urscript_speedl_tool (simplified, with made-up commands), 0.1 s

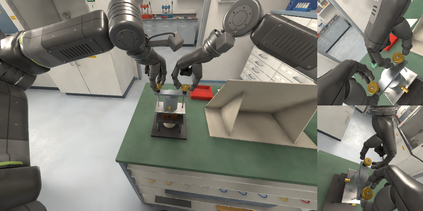R 90 229 365, 0 100 0, -88 0 48, 33, tips 15 23 124, 24 70 125, 6 70 125, -10 40 66, -21 39 59. L -10 229 377, 0 100 1, -41 0 -91, 32, tips 15 -23 124, 24 -71 126, 7 -70 125, -10 -40 64, -21 -39 59. Base. Head 18 37. Camera 463, -2 66 75, 100 2 0

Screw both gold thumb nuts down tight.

right: speedl(in_tool([0.000, 0.000, 0.000, 0.00, 0.01, -0.03]), a=5)
right: rq_move(167)
right: set_thumb([0.000, 0.000, 0.000])
right: set_index([0.000, 0.000, 0.000])
right: set_middle([0.000, 0.000, 0.000])
right: set_ring([0.000, 0.000, 0.000])
right: set_little([0.000, 0.000, 0.000])
left: speedl(in_tool([0.000, 0.000, 0.000, 0.00, 0.00, 0.00]), a=5)
left: rq_move(170)
left: set_thumb([0.000, 0.000, 0.000])
left: set_index([0.000, 0.000, 0.000])
left: set_middle([0.000, 0.000, 0.000])
left: set_ring([0.000, 0.000, 0.011])
left: set_little([0.000, 0.000, 0.000])
set_base([0.000, 0.000, 0.00])
set_head([0.00, 0.00])
